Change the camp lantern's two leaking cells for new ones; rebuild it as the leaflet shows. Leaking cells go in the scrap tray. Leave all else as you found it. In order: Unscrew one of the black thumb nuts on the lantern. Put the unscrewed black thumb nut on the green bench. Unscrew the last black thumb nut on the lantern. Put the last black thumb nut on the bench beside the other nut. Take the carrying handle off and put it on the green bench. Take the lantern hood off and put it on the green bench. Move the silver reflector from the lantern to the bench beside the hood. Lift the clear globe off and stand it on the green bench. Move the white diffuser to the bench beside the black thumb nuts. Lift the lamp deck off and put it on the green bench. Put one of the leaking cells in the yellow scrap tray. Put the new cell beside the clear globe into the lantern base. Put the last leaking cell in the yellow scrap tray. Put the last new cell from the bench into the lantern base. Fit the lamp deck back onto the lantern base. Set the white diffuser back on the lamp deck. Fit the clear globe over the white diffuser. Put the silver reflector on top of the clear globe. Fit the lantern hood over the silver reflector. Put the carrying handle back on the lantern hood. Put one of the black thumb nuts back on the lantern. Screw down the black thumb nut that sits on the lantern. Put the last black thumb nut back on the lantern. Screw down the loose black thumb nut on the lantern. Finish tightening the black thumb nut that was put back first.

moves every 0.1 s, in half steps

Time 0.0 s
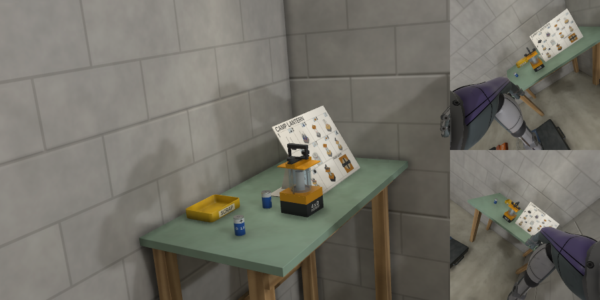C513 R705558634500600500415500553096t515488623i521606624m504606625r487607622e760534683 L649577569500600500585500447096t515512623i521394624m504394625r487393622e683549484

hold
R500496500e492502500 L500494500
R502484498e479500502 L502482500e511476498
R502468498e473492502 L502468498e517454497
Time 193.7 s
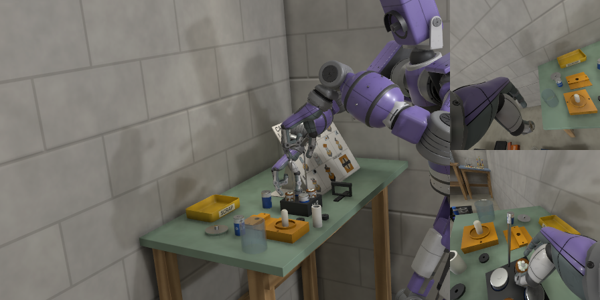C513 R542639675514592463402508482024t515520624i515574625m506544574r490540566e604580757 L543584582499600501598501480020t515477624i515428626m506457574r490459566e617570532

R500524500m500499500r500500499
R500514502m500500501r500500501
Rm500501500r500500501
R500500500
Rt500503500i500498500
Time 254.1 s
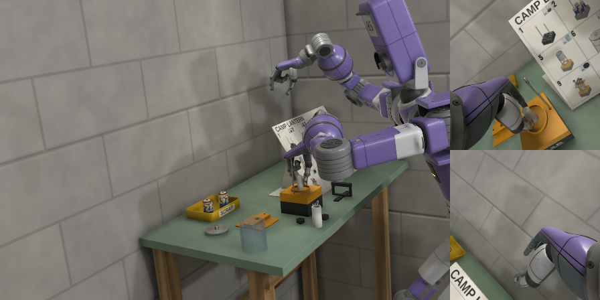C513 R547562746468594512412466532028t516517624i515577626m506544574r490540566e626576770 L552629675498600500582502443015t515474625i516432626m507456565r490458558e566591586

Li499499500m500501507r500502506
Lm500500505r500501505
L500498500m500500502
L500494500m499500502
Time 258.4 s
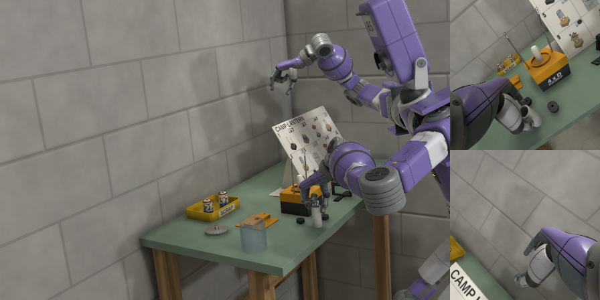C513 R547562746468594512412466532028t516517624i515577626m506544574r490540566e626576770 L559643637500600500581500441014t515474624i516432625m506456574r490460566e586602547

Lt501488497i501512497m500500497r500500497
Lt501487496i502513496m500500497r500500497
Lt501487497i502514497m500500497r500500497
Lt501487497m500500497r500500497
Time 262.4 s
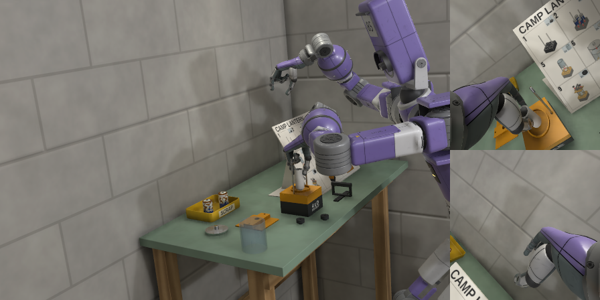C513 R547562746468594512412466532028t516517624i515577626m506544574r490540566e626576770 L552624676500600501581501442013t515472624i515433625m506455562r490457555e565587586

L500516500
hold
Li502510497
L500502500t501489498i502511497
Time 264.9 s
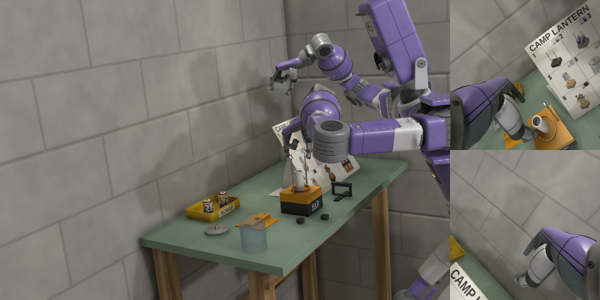C513 R547562746468594512412466532028t516517624i515577626m506544574r490540566e625576770 L551606675500600501581501442045t515494624i515412626m506456574r490460566e565577587

L484420470t500513500i500488500e506458483
L469444453e508476461
L457482434e512498445
L451514422
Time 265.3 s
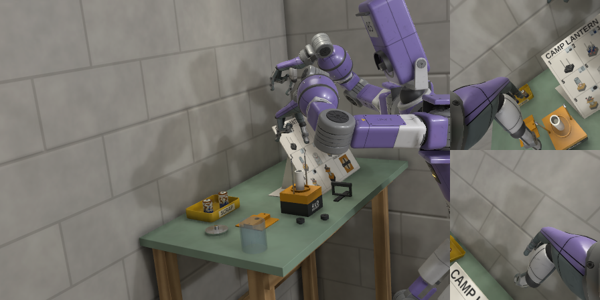C513 R547562746468594512411466532028t516517624i515577626m506544574r490540566e626576770 L545594666500600501581501442064t515507624i515399625m506456574r490460566e567572580

L448534419
L448546419
L448548419
L449550420498500500500
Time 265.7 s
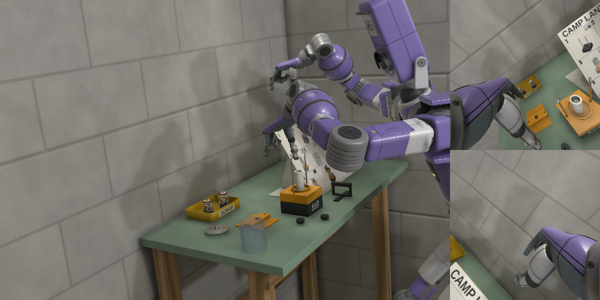C513 R547562746468594512411466532028t516517624i515577626m506544574r490540566e626576770 L534602648500600501581501442064t515507624i515400625m506456574r490460566e572580565

L449550420
L449548420
L449548420
L451548422e529520459
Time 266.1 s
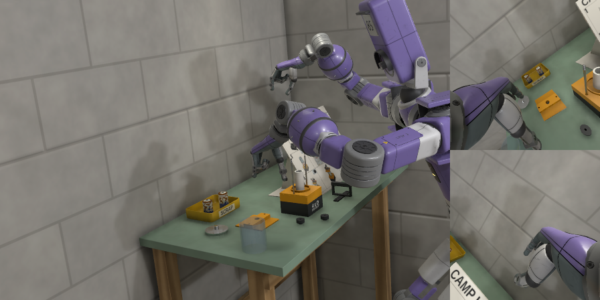C513 R547562746468594512412466532028t516517624i515577626m506544574r490540566e626576770 L523613631500600500581500441064t515507624i515400625m506456574r490460566e578587554

L449550422e528516463
L449550420
L453550425
L459548434500500502500
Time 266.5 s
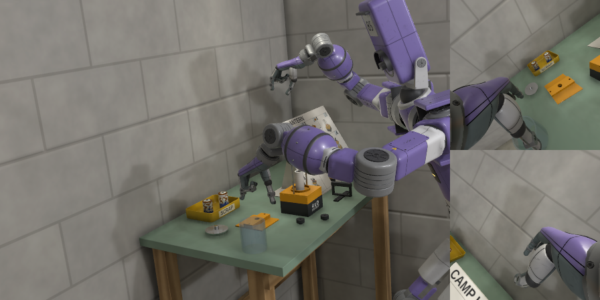C513 R547562746468594512412466532028t516517624i515577626m506544574r490540566e626576770 L512624614500600500581500441064t515507624i515400625m506456574r490460566e583591548

L469542453
L481530472
L491518486
L497506495
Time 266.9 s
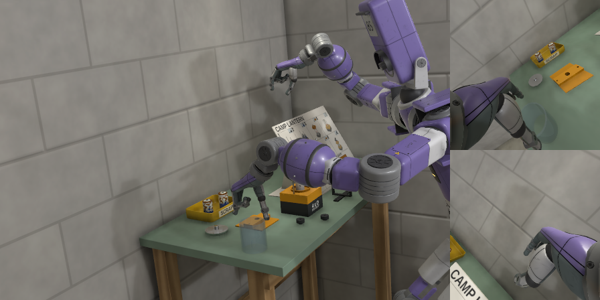C513 R547562746468594512412466532028t516517624i515577626m506544574r490540566e626576770 L508631606500600500581500441064t515507624i515400625m506456574r490460566e585594546

hold
hold
L502520498t500497500i500501500
L503538497i500503500
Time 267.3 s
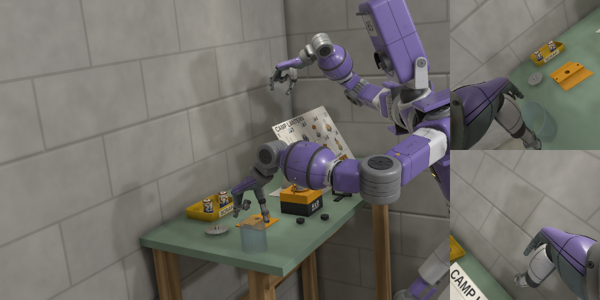C513 R547562746468594512412466532028t516517624i515577626m506544574r490540566e626576770 L508634606500600500581500441061t515505624i515401626m506456574r490460566e585595546

L502540498t500499500i500501500
L500532500t500494501i500504501r500500499
L500520502t500499500i500501500r500501500
Lt500495501i500505501r500500499
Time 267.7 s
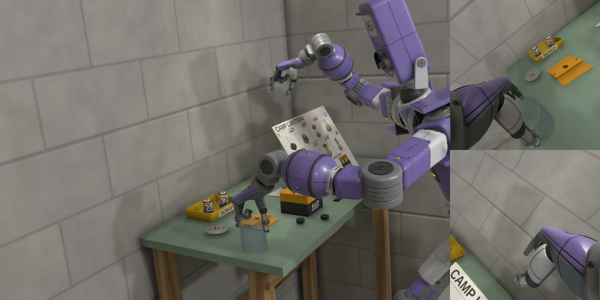C513 R547562746468594512412466532028t516517624i515577626m506544574r490540566e626576770 L508639606500600500581500441056t515501625i515404626m506456574r490460566e586598546

L500500500t500490501i500510501m500500497r500500497
Lt500500499i500499499m500500501r500500501
Lt500506499i500496499m500500501r500500502
Lt499500500i500499500m500500501r500500501
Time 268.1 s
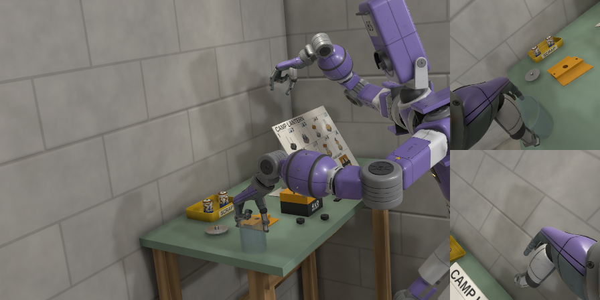C513 R547562746468594512412466532028t516517624i515577626m506544574r490540566e626576770 L508639606500600500581500441056t515502625i515405626m506456574r490460566e586598546

Lt500488501i500511501m500500497r500500497
Lt500499500i500500499m500500501r500499500
Lt500504499i500495499m500500501r500500501
Lt500498500i500501500m500500501r500500501
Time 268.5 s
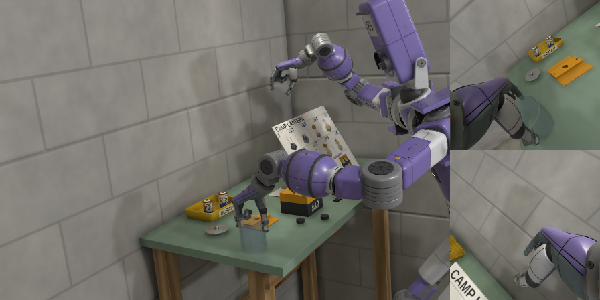C513 R547562746468594512412466532028t516517624i515577626m506544574r490540566e626576770 L508639606500600500581500441053t515500625i515406626m506456574r490460566e586598546

Lt501488500i501512501m500500497r500500497
Lt501483500i501517501
Lt500501500i500499500m500500501r500500501
Lt500496500i500505500m500500501r500500501
Lt500489500i500512500m500500497r500499498
Lt500486500i500514500m500500497r500500497
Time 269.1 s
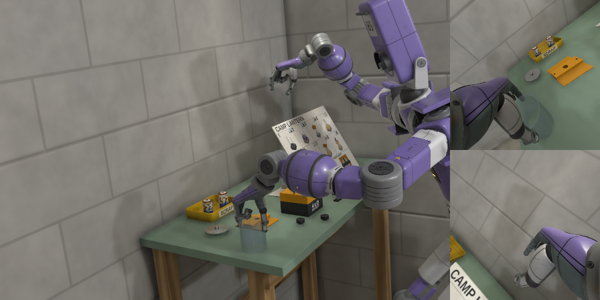C513 R547562746468594512412466532028t516517624i515577626m506544574r490540566e626576770 L508639606500600500581500441047t515496625i515411626m506456572r490459563e586598546

Lt501484500i501515500m500500497r500500497
Lm500500497r500500497
Lm500500497
Lm500500497r500499497
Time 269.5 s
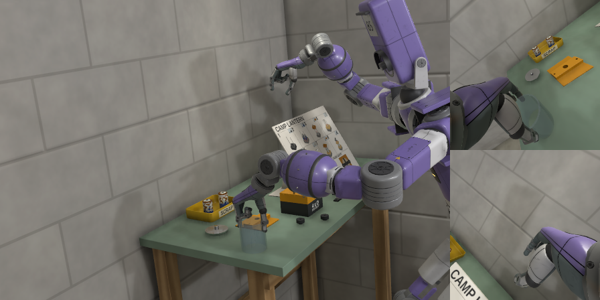C513 R547562746468594512412466532028t516517624i515577626m506544574r490540566e626576770 L508639606500600500581500441047t515495625i515411626m506456567r490459559e586598546

L500498500t501482499i501517499m500500497
L500486500t501481499i501519499m500500497r500499498
L500470500t500480499m500499498r500499498
L500444500m500499498
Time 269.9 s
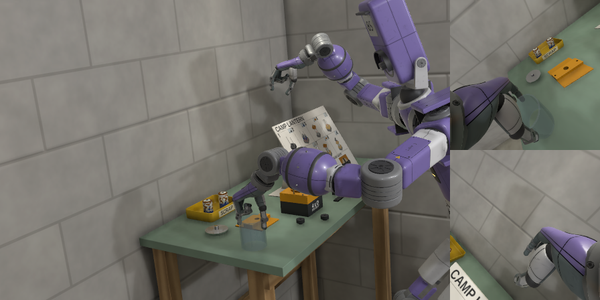C513 R547562746468594512412466532028t516517624i515577626m506544574r490540566e626576770 L508636606500600500581500441046t515495625i515411626m506456564r490458557e586597546

L502420502r500499499e490460500
L505404507
L509396514
L518402530
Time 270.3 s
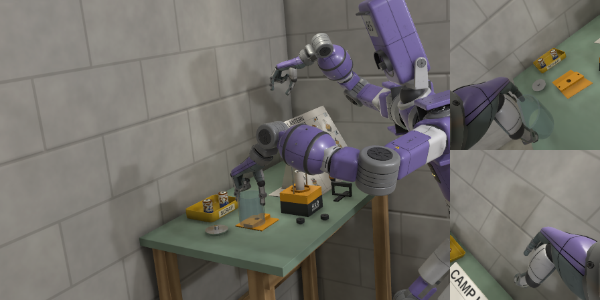C513 R547562746468594512412466532028t516517624i515577626m506544574r490540566e626576770 L509617607499600500581501441047t514495625i515411626m506455563r490457556e583588547

L527408545
L537426559
L544438571e481464524
L549452580e477466532
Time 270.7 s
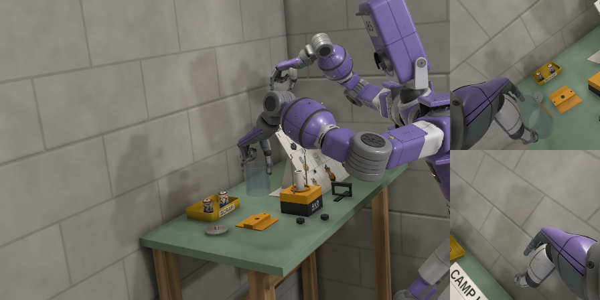C513 R547562746468594512411466532028t516517624i515577626m506544574r490540566e626576770 L517600620499600500581501441047t514495625i515411626m506455563r490457556e579580551

L552462585e476472538
L553466587e474474544
L553466587e473470551
L555466587e474470554
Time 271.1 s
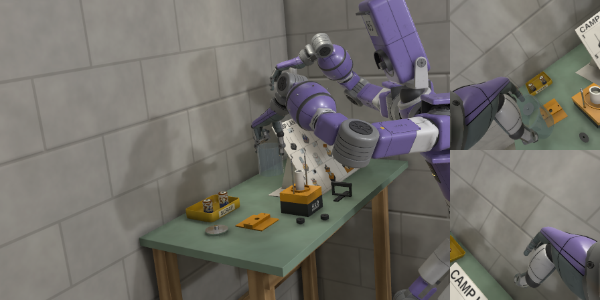C513 R547562746468594512411466532028t516517624i515577626m506544574r490540566e626576770 L528592638499600500581500442047t514495625i515411626m506455563r490457556e574574560

L553466587e475468562
L553464587e476462566
L555468589t502480499
L555472589
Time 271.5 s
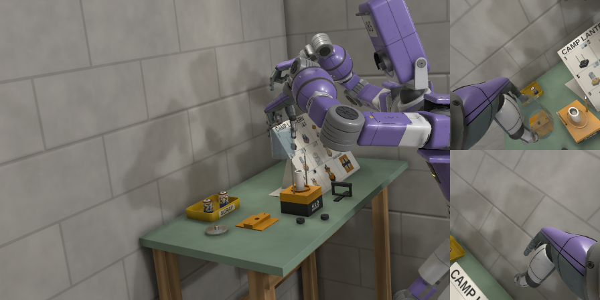C513 R547562746468594512411466532028t516517624i515577626m506544574r490540566e626576770 L540584657499600500581500442047t514495625i515411626m506455563r490457556e569567574

L553480587
L547500575
L539522559
L523534536
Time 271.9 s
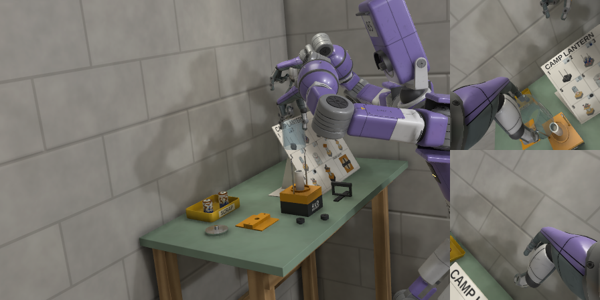C513 R547562746468594512412466532028t516517624i515577626m506544574r490540566e626576770 L550584674499600500581500442047t515495625i515411626m506455563r490457556e567563589

L509536516
L502524502
L500508500
hold
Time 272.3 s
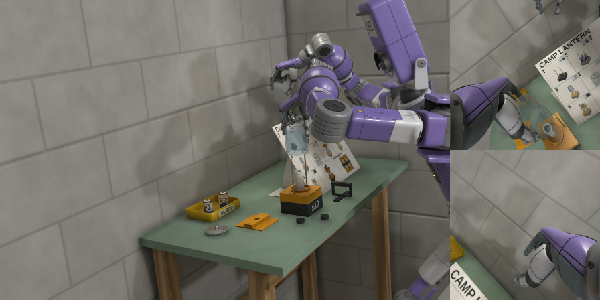C513 R547562746468594512412466532028t516517624i515577626m506544574r490540566e626576770 L551589676499600500581500442047t515495625i515411626m506455563r490457556e566566590

hold
L503502497500500498500
L503508495
L501516494502500498500e500504490
L500526498
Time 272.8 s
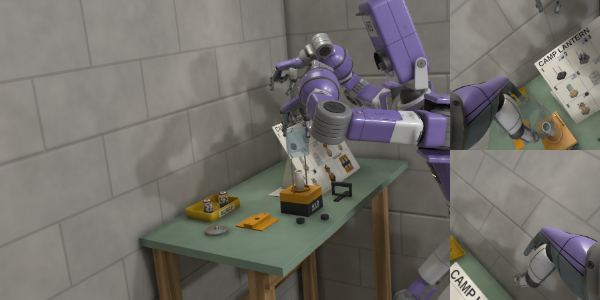C513 R547562746468594512412466532028t516517624i515577626m506544574r490540566e626576770 L552591675500600501581500442047t515495625i515411626m506455563r490457556e566567588

L500546500500500500500
L500568500
L500580500
L500586498
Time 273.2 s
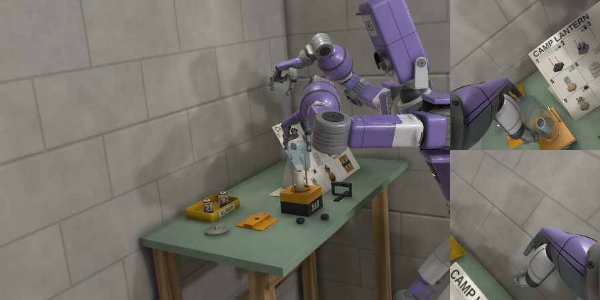C513 R547562746468594512411466532028t516517624i515577626m506544574r490540566e626576770 L552605675500600501581500441047t515495625i515411626m506455563r490457556e565574587

L500582500
L500570500e501536496
L500552500e501524494
L500528500
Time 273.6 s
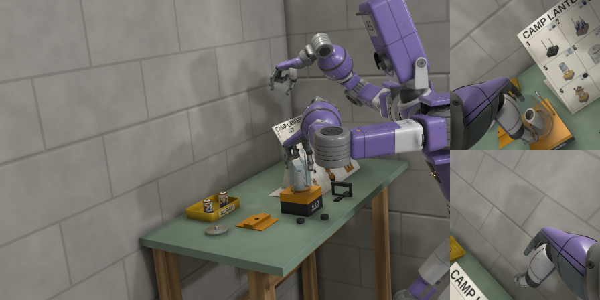C513 R547562746468594512411466532028t516517624i515577626m506544574r490540566e626576770 L552620675500600501581500442047t515495625i515411626m506455563r490457556e565583585

L500512500
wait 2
Lt500490500i500510500
Lt500501500i500501500
Li500499500
Lt500501500i500499500
Lt500501500i500498500
Lt500502500i500497500
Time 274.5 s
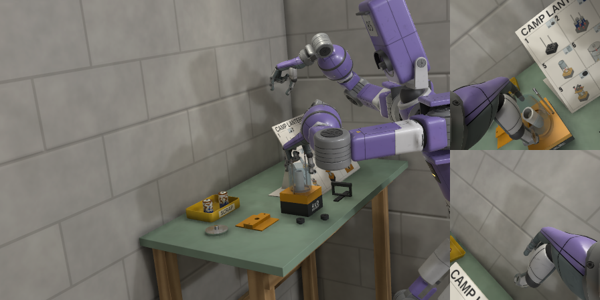C513 R547562746468594512412466532028t516517624i515577626m506544574r490540566e626576770 L552621675500600501581500442050t515497625i515409626m506455563r490457556e565584585

Lt500509500i500491500m500501504r500502504
Lt500509500m500501506r500501505
Lm500500506r500501505
Li500499500m500500506r500501505
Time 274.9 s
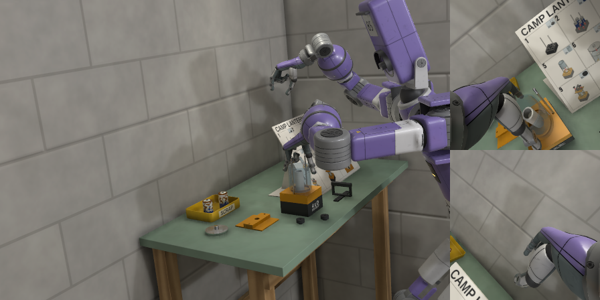C513 R547562746468594512412466532028t516517624i515577626m506544574r490540566e626576770 L552621675500600501581500442064t515507625i515400625m506456568r490458560e565584585

Lm500500505r500501505
Lm500500504r500501504
L500490500m500500502
L500472500
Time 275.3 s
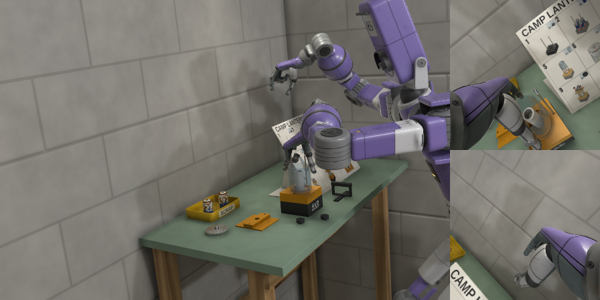C513 R547562746468594512412466532028t516517624i515577626m506544574r490540566e626576770 L552620675500600501581500442064t515507625i515400625m506456574r490460566e565583585

L500446500500498500500
L498418500500494500500
L489408496500490500500t500496500i500503500
L472416488500488500500t500490500i500509500e503446503
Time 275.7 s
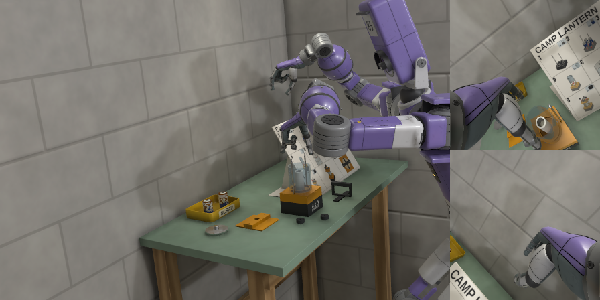C513 R547562746468594512412466532028t516517624i515577626m506544574r490540566e626576770 L550605675500600501584500445062t515506625i515402626m506456574r490460566e565575587

L451440479498488500500t500490499i500508499
L431472469500488500500t500491499i500505498
L418506464500488500500t500490500i500507499
L412532463500486500500t500487500i500512500
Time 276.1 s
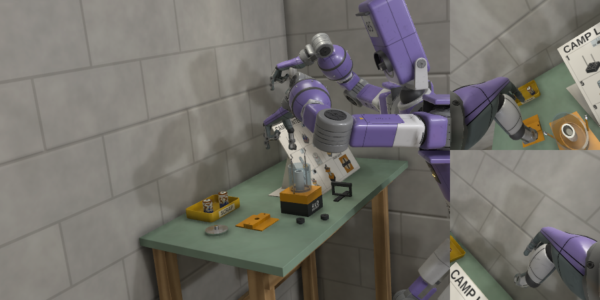C513 R547562746468594512412466532028t516517624i515577626m506544574r490540566e625576770 L534599668501600500589499454040t515490624i515414625m506456574r490460566e566571584

L414544463500486502500t500488500i500513500
L414548463500486502500t500490500i500512500e501524488
L414548463500486502500t500492500i500510500e502520490
L412550463500486502500t500494500i500504500e501522496
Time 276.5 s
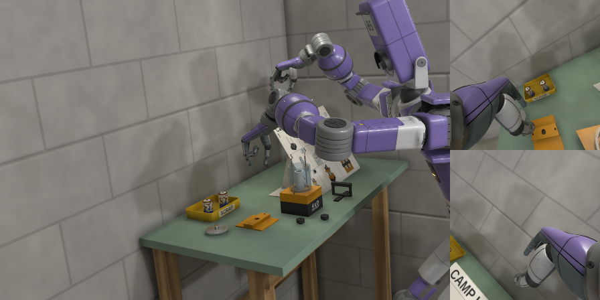C513 R547562746468594512412466532028t516517624i515577626m506544574r490540566e626576770 L515609660501600500593500464020t515478624i515429625m506456574r490460566e566576582

L414552463500486502500t500498500i500504500
L412550463500484502500i500502500
L416548464502486502500t501494499i501509499m500500499r500500499
L416552464502486502500t500497500i500503500m500500501r500500501
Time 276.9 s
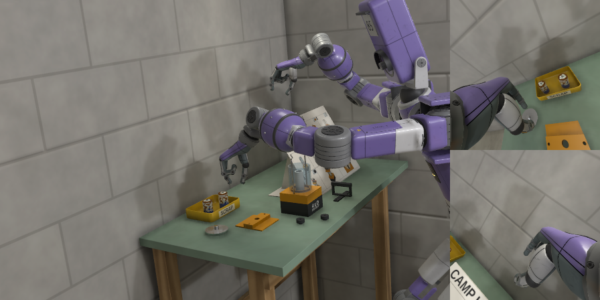C513 R547562746468594512412466532028t516517624i515577626m506544574r490540566e626576770 L496620651501600500597500474013t515473624i516435625m507456573r490460565e565582584

L421560467500486502500t501490498i501508498m500500499r500500498
L428568473500486502500t500502500i500496500m500500501r500500501
L439580477500486502500
L457584483500486502500i499495501r500500501
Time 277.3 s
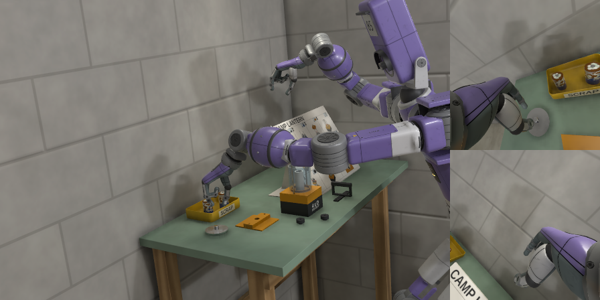C513 R547562746468594512412466532028t516517624i515577626m506544574r490540566e626576770 L482636645501600500599499484014t515473624i516433625m507456574r490460566e565588593

L471576490500488502500e503528533
L486558497500492502500e504520521
L496536501500496502500
L500516502
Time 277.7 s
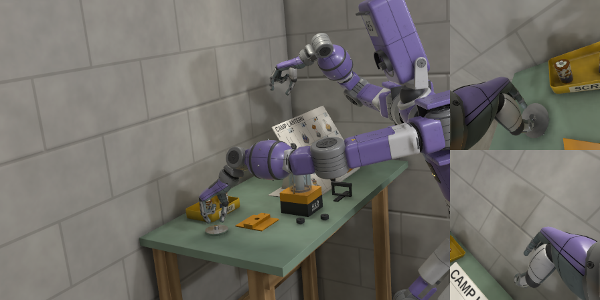C513 R547562746468594512412466532028t516517624i515577626m506544574r490540566e626576770 L479647644500600500599500489015t515475624i515432625m507456574r490460566e565593598

hold
hold
L500500500
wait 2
L500518500t500499500i500501500
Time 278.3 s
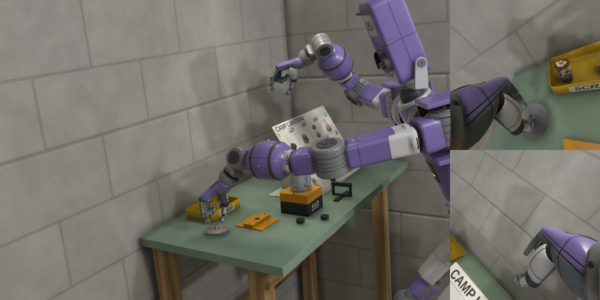C513 R547562746468594512412466532028t516517624i515577626m506544574r490540566e626576770 L479647644500600500599500489015t515475624i515432625m507456574r490460566e565593598

L500534500t500494499i501505499m500500499r500500499
L500528500t500496500i500504500m499500500r500500499
Lt500497501r500500501
L500500500t500498501i500502501r500500501
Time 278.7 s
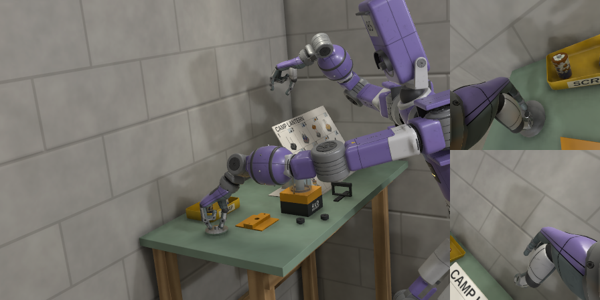C513 R547562746468594512412466532028t516517624i515577626m506544574r490540566e626576770 L479652644500600500599500489009t515470624i515436625m506456574r490460566e566596600

Lt500497500i500504500
Lt500495500i500505500
Li500506500
Lt500501500
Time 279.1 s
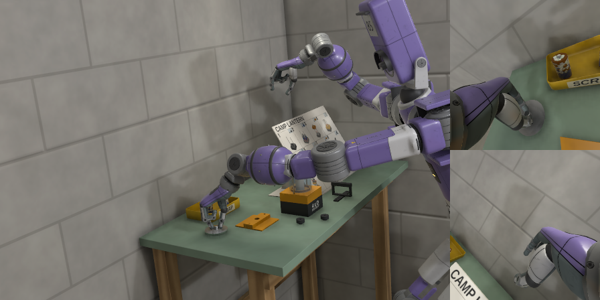C513 R547562746468594512412466532028t516517624i515577626m506544574r490540566e626576770 L479651644500600500599500489004t515467625i516441626m506456574r490460566e566596600

Li501504500
Lt500493498i501506498m501500499r500500499
Lt501486496i502510496m501500497r500500497
Lt501482495i502514494
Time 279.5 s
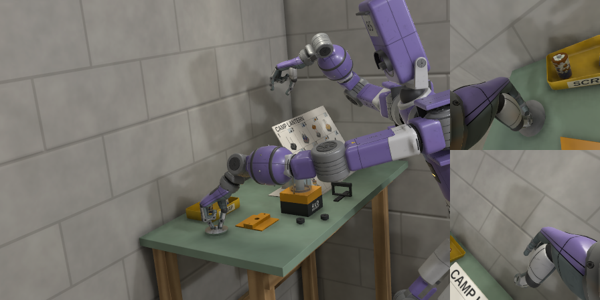C513 R547562746468594512412466532028t516517624i515577626m506544574r490540566e626576770 L479651644500600500599500489002t515467624i516443625m506456573r490460565e566596600

Lm500500497r500500497
Lm500500497r500500497
Lt502485495m500500497r500500497
Lm500500497r500500497
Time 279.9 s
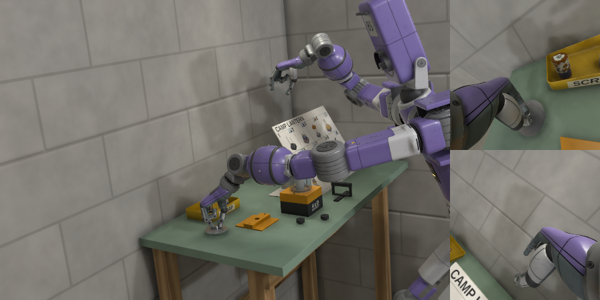C513 R547562746468594512412466532028t516517624i515577626m506544574r490540566e626576770 L479652644500600500599500489001t515466624i516443625m507456569r490460561e566596600

hold
L500498500t502483494i503516493m500500497r500499497
L500488500t502482494i503517493m500500497
L502474500500502500500m500500497r500499498
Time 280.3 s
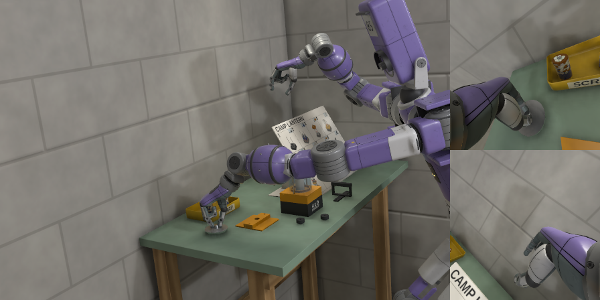C513 R547562746468594512411466532028t516517624i515577626m506544574r490540566e626576770 L479650644500600500599500489001t515466624i516443625m507456565r490459557e566595599

L513450507500506500500m500500497r500499499
L526432512500510500500m500499498r500499499
L543426519500512500500r500499499e498466453
L558426525500514500500
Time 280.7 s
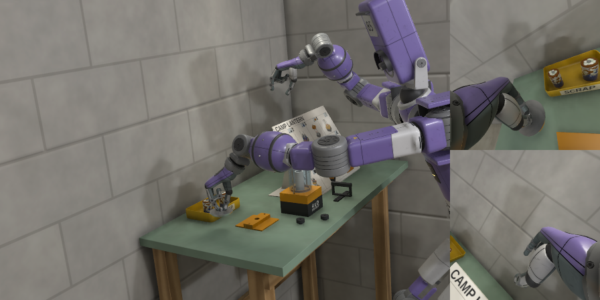C513 R547562746468594512411466532028t516517624i515577626m506544574r490540566e626576770 L486636647499600500598501482002t515466624i516443625m507455563r490457556e565590592

L568430529500514498500
L573434532500514498500
L577438535500514498500
L578440535500514498500e502470482
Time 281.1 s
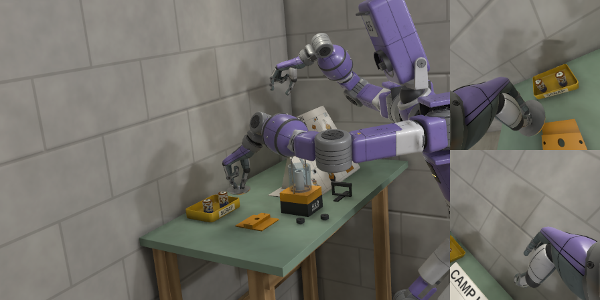C513 R547562746468594512411466532028t516517624i515577626m506544574r490540566e626576770 L502621654499600500596501472002t515466624i516443625m507455563r490457556e566585584

L577442535500514498500e503470486
L578440535500516498500e502470492
L577442535498516498500e500470500
L580440535498514498500e498468508
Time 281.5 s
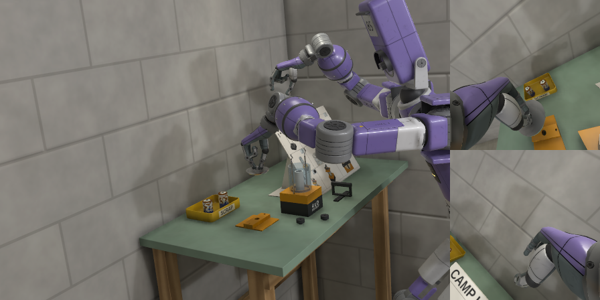C513 R547563746468594512411466532028t516517624i515577626m506544574r490540566e626576770 L517610660499600500593501462002t515466624i516443625m507455563r490457556e566578582

L580440537500514498500e500466510
L578440535500516498500
L578442535500514498500
L578448535498514498500
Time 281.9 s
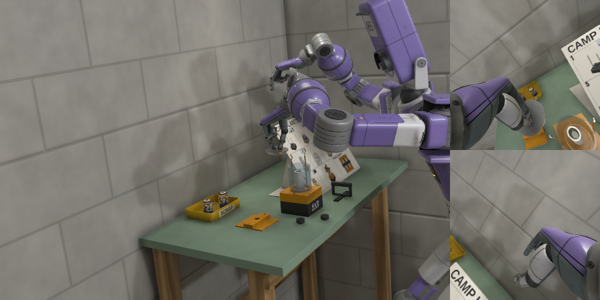C513 R547562746468594512411466532028t516517624i515577626m506544574r490540566e626576770 L536596669500600500588501452002t515466624i516443625m507455563r490457556e566571584

L577460535498514500500
L573482534500512500500
L554516526500510498500
L536542516500510498500e498516502
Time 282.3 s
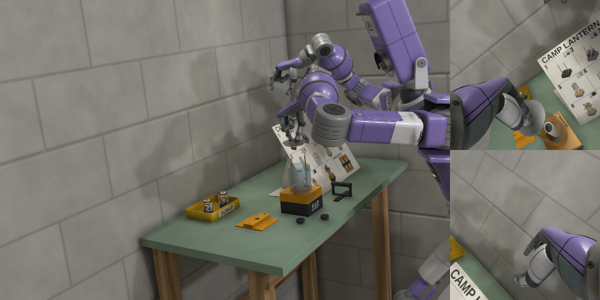C513 R547562746468594512412466532028t516517624i515577626m506544574r490540566e626576770 L550595675500600500583500444002t515466624i516443625m507455563r490457556e566568589

L519548508500508500500t502481493
L506538501500506500500
L502524500
L500510500
